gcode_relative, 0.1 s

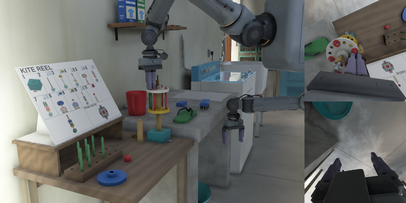R 389 51 598, 0 0 -100, 0 -100 0, 94. L 280 554 957, -1 1 -100, -23 97 1, 6. Base. Camera -897 925 1147, 93 -30 -21, -31 -95 -3

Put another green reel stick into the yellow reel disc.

T2 G91 G1 X0.0 Y0.0 Z0.0 A0.0 B0.0 C0.0 S20.0
